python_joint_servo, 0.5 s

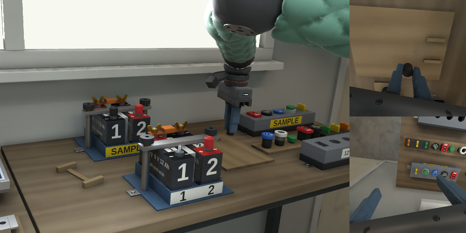R joints 120 59 -99 114 -70 99 -124, 661 -302 343, 0 0 -100, 0 100 0, 110. L joints 104 34 -113 102 98 -73 -56, 779 103 62, 0 0 -100, 86 -50 0, 20. Torso joints 571. Base. Camera 250 1044 400, 59 -76 -29, -78 -63 6
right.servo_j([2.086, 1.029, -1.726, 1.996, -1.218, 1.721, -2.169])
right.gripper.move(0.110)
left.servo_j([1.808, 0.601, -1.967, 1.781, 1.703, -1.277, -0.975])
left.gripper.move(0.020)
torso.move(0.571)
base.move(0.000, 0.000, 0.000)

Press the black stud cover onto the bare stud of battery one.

right.servo_j([2.086, 1.028, -1.725, 1.993, -1.218, 1.722, -2.169])
left.servo_j([1.922, 0.768, -1.953, 1.865, 1.767, -1.372, -1.067])
left.gripper.move(0.000)
